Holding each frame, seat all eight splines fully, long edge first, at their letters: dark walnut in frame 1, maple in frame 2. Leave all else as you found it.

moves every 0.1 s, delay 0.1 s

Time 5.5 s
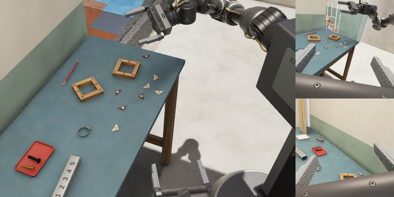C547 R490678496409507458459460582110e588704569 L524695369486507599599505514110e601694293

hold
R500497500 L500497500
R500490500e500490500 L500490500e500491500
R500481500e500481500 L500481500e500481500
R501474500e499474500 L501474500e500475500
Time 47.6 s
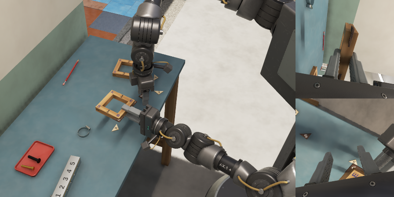C547 R501726459500600499532499405050e516633513 L484724443414500552500400500019e590718365

R501508558500474500500
R501508558501474500500
R502507557501474500500e525505541
R502507557501474500500
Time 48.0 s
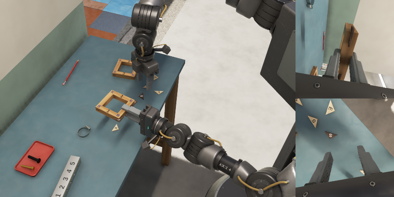C547 R502729481500600499561499421050e524636532 L483725443414500552500400500019e590718365

R501507557500474500500
R501508557500474500500
R501508558501474500500
R501508557501474500500
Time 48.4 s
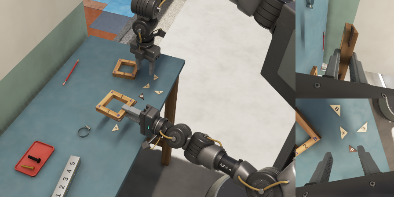C547 R502731503500600499585499447050e536639548 L484725443414500552500400500019e590718365

R501507557501474500500
R502507557500473500500
R502507556500474501500
R501507558501474501500
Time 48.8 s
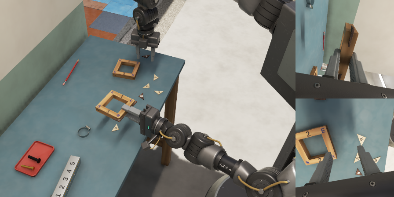C547 R502735525501600499598499480050e547645559 L484725443414500552500400500019e590718365

R501508557501474501500
R501513550501477500500
R501519540501481500500
R500522526501488500500
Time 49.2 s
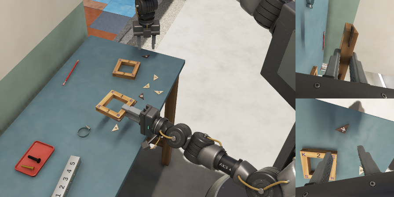C547 R503738547500600499599500513050e556650565 L484725443414500552500400500019e590718365

R500520512501494500500
R499512503
hold
hold
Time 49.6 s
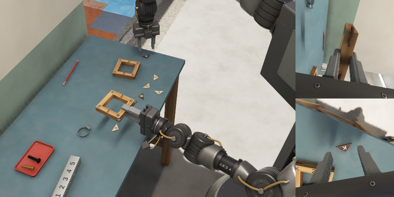C547 R503746554501600500597499525050e556651565 L483725443414500552500400500019e590718365

R501499499
hold
R500504499
R500512498499499500500
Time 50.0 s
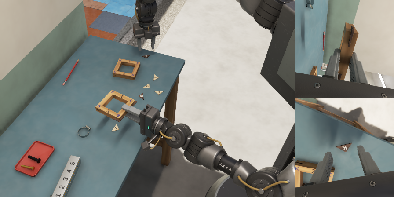C547 R503746554500600500597499525050e556651565 L484725443414500552500400500019e590718366

R500519497
R501522498
R500520499500499501500e496507497 Le500500500
R500514500
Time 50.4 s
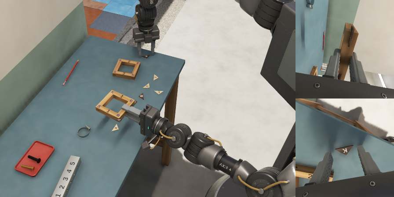C547 R502752553501600500597499526050e554651564 L483725443414500552500400500019e590718365

R501508500
R500503499
hold
hold
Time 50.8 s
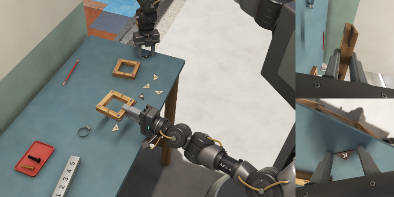C547 R502756553500600500596500526049e553653563 L484724443414500552500400500019e590718366

R501502499500500500460
R501502499500500500460
R501502499500500500460
R500502500500500500490
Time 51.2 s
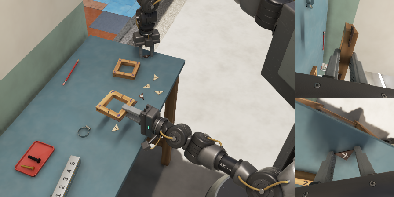C547 R503756553500600500596500526039e553653563 L484724443414500552500400500019e590718366

R500501500500499500490
R500496500500493500490
R500488500500485500500
R500477499500473500500
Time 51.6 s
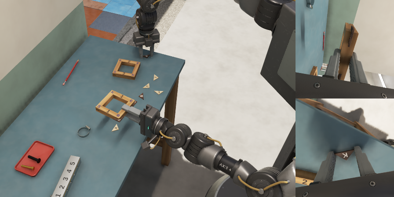C547 R503755553500600500595500532038e553653563 L483725443414500552500400500019e590718365

R499470497500464500500
R496468490500457500500
R492470481499453499500
R486477468499452499500
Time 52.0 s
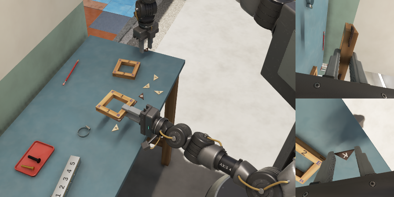C547 R502744551499600500568501573038e556652565 L484724443414500552500400500019e590718365

R481482457499451500500
R479486450499452500500
R479487449498453500500e469488476
R479488449498453500500e468488474
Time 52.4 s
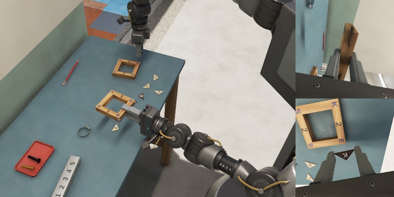C547 R495737534501600499509501600038e548649560 L483725443414500552500400500019e590718366

R478487448498452501500e468487470
R479488448498453501500e470489470
R478487448497453501500e470487466
R478488449497454502500e472488465
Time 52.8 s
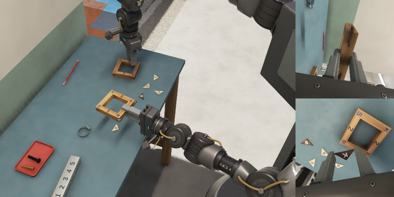C547 R486732514501600497447504584038e535644548 L484725443414500552500400500019e590718366

R478488449498454502500e474487464
R479488449498453502500e475487461
R479487448497453503500
R478487448497453503500
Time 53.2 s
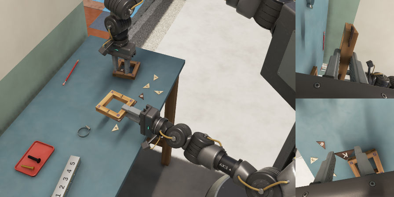C547 R478728494502600494407504536038e525639533 L483725443414500552500400500019e590718365

R480489450498455503500
R486492453498465502500
R493496459499476502500
R499500468499488501500
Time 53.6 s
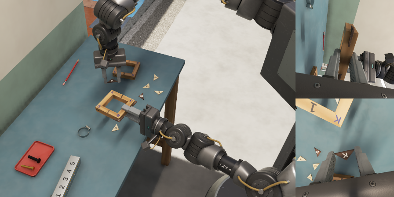C547 R471724475503600492402501483038e517635516 L483725443414500552500400500019e590718365

R502502477
R503501488
R502500495
hold
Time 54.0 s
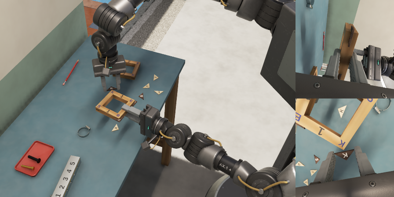C547 R472724467502600492403500476038e515635509 L483725443414500552500400500019e590718365

hold
R500500498
R500500496
R501500495500499500500
R501501497
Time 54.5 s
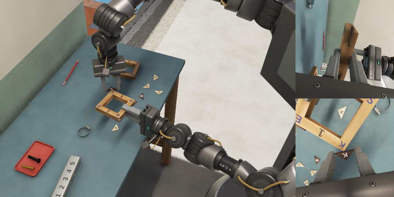C547 R472724466502600492403500476038e515635509 L483725443414500552500400500019e590718365

hold
R501502499500500500500
R500502500
R501503499
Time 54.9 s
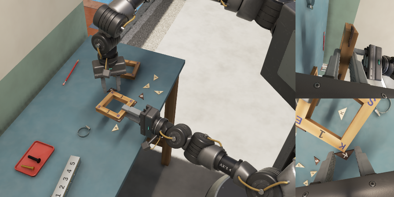C547 R472725465502600492403500475038e514635508 L484725443414501551500400500019e590718365

R500503499501500500500
R501503499502500501500
R501500498503500501500
R501498498504500501500
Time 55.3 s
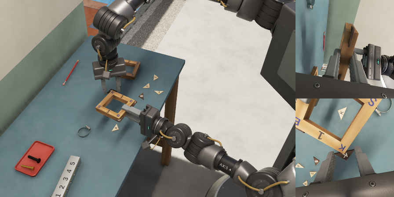C547 R472726465502600493403500475038e514636508 L484725443414501551499400501019e590718365

R501497497504500501500
R501498497503500501500
hold
R500499500501500500500
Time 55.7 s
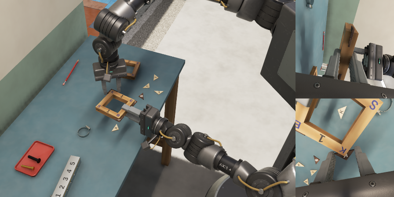C547 R472725464500600498403500475038e514635505 L484724443414500552500400500019e590718365

hold
hold
hold
hold
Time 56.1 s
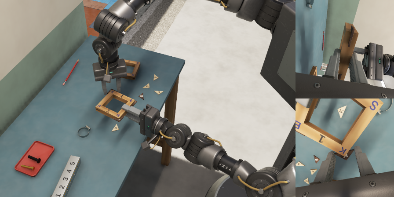C547 R472725464500600499403500475038e514634504 L483724443414500552500400500019e590718366

hold
R501499499
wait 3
R500499500500500500510
R500499500500500500506
hold
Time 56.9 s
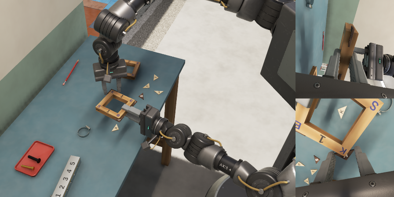C547 R472725464500600499403500475038e514634504 L484724443414500552500400500019e590718366

hold
R500500502
R499501506501500500500
R498502509
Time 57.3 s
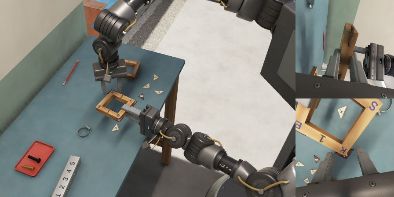C547 R472725464500600499403500475044e514634504 L484725443414500552500400500019e590718365

R498502510
R499502508
R500501505
hold
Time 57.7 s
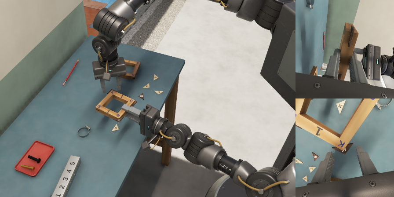C547 R471726468500600500403500475044e514635506 L483725443414500552500400500019e590718365

hold
R500499500500500500479
hold
R500500500
hold
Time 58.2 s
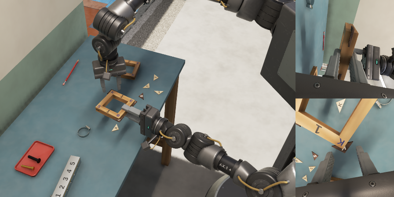C547 R471726468500600500403500475044e514635506 L483725443414500552500400500019e590718365

hold
hold
R501499498
R501499497
R501499495
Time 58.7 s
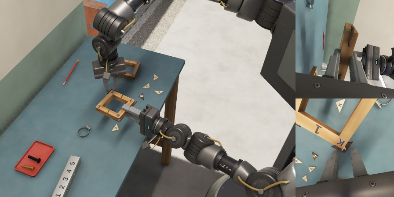C547 R471726468500600500403500475023e514635506 L483725443414500552500400500019e590718365

R501500495
R502500495
R502500496
R501500497
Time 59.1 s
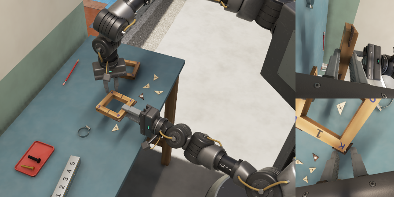C547 R472726466500600500403500475023e514635505 L484725443414500552500400500019e590718365

hold
hold
hold
R499499504
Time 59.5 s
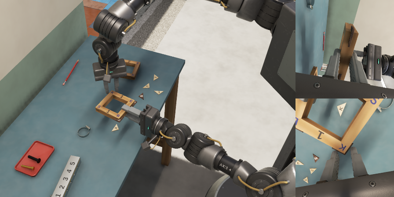C547 R472726466500600500403500475024e514635505 L483725443414500551500400500019e590718365

R499499509500501500526
R500499519500506500500
R504500525500514500500
R513504524500528501500
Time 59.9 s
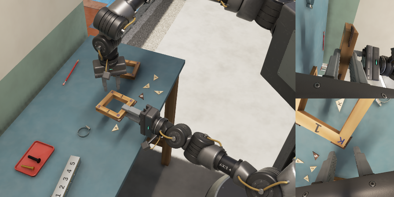C547 R472726470500600500402500480042e514635507 L484725443414500552500400500019e590718365

R522509519500541501500e509507530
R528512516500549500500
R529512515500551500500
R530513515500551500500
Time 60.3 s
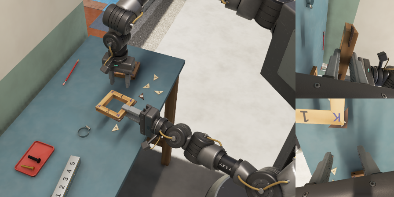C547 R480729478500600500406500534050e518637519 L484724443414500552500400500019e590718366

R530514515500551500500
R530514515500552500500
R530514515500551499500e512511522
R527518513500547500500e511511519
